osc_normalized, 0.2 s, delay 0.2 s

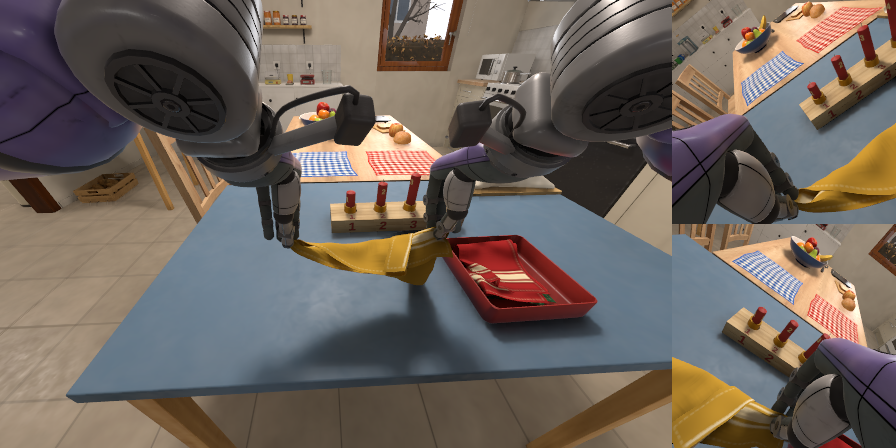R 491 -162 145, 0 0 -100, 100 0 0, 0, tips 16 42 123, 21 57 125, 4 55 125, -13 51 122. L 483 45 152, 2 0 -100, -100 -1 -2, 0, tips 13 -37 125, 20 -49 125, 4 -46 124, -13 -47 122. Base. Camera 235 -4 336, 82 -4 -57, -5 -100 0

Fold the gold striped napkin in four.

[0.007, -0.024, 0.168, 0.000, 0.000, 0.000, 1.00, 0.000, 0.000, 0.000, 0.000, 0.000, 0.000, 0.000, 0.000, 0.000, 0.000, 0.000, 0.000, 0.010, -0.022, 0.166, 0.000, 0.000, 0.000, 1.00, 0.000, 0.000, 0.000, 0.000, 0.000, 0.000, 0.000, 0.000, 0.000, 0.000, 0.000, 0.000, 0.000, 0.000, 0.000]
